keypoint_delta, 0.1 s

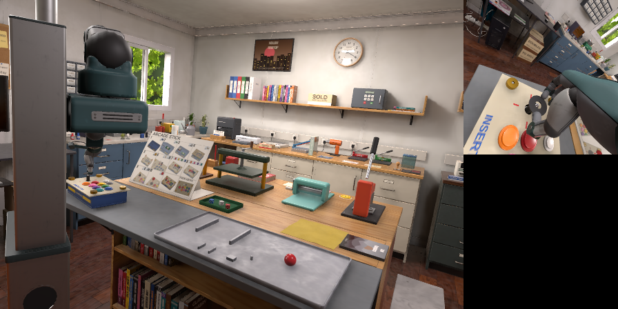R -598 363 1314, 0 100 0, -46 0 89, 20, tips 16 22 107, 17 69 108, 6 44 67. Base. Camera 452, 1 16 99, 100 -9 0

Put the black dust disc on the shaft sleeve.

R500506500498500505502500497t500501499i501497499m500500500 B500500500
